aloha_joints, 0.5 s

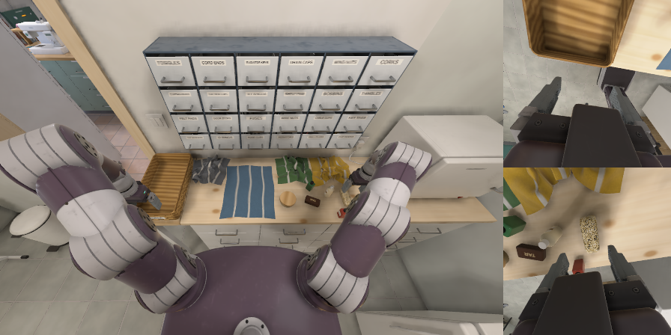R joints 39 55 11 71 1 44 -39, 448 -501 112, 0 2 -100, -1 -100 -2, 76. L joints 43 19 22 106 0 32 -43, 323 431 195, 0 0 -100, 0 -100 0, 94. Torso joints 810. Base. Head 0 52. Camera 18 -1 829, 62 0 -78, 0 -100 0
[0.750, 0.333, 0.387, 1.855, 0.002, 0.566, -0.752, 1.00, 0.684, 0.954, 0.190, 1.240, 0.015, 0.769, -0.689, 0.81, 0.810, 0.000, 0.000, 0.000, 0.000, 0.899]

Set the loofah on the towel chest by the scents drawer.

[0.750, 0.333, 0.388, 1.856, 0.000, 0.566, -0.750, 1.00, 0.694, 1.005, 0.168, 1.178, 0.004, 0.797, -0.692, 0.81, 0.810, 0.000, 0.000, 0.000, 0.002, 0.899]
